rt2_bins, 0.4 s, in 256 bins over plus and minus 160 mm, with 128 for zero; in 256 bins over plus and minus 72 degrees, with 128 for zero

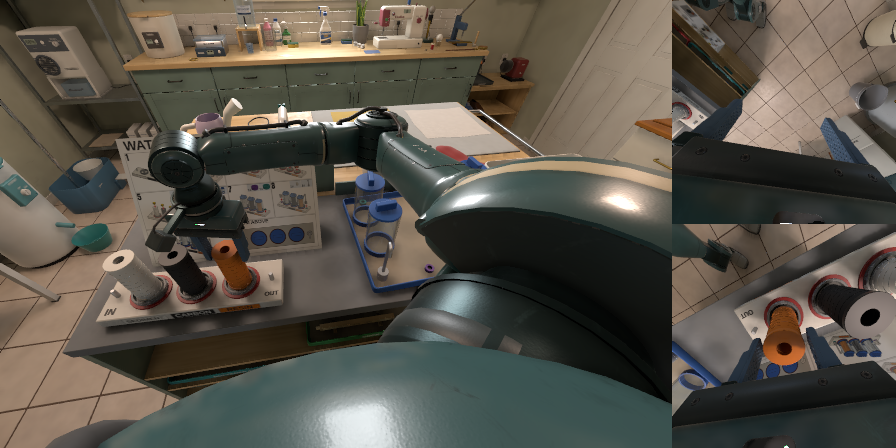R 449 -118 1013, 0 -1 -100, 74 67 0, 60. L 330 419 1206, 0 0 -100, 0 100 0, 110. Base. Head -45 46. Camera 87 -57 1403, 49 -49 -72, -71 -71 0

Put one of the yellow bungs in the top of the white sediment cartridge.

0 127 127 150 128 128 128 115 128 128 128 128 128 128 0 128 128 128 128 128
